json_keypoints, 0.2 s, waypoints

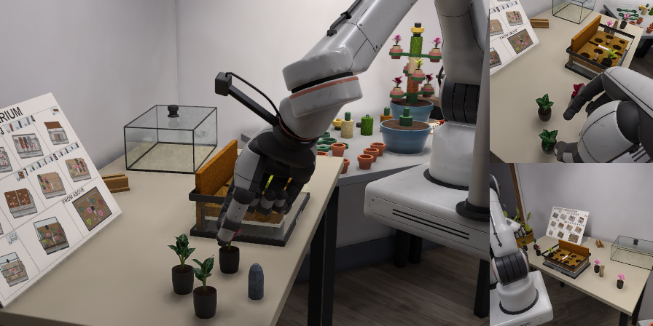R 111 610 147, 21 38 -90, 70 -70 -13, 17, tips 22 36 177, 30 97 178, 8 52 100, -13 48 93, -28 49 85. Base. Camera -567 1185 526, 71 -64 -30, -67 -74 0
{"arm": {"points": [85.5, 565.2, 255.0, 98.1, 623.2, 149.1, 124.1, 597.2, 144.4], "thumb": [21.8, 35.8, 177.2], "index": [29.9, 96.6, 178.3], "middle": [7.6, 51.8, 100.2], "ring": [-13.3, 48.1, 93.4], "little": [-28.4, 48.8, 85.1]}, "base": [0.0, 0.0, 0.000]}

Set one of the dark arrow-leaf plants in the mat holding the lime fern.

{"arm": {"points": [80.1, 571.2, 244.5, 95.4, 627.1, 137.8, 120.1, 600.0, 133.6], "thumb": [21.7, 36.0, 177.2], "middle": [7.6, 51.2, 100.2], "ring": [-13.7, 48.1, 92.3], "little": [-26.6, 48.6, 86.1]}, "base": [0.1, -0.1, 0.000]}
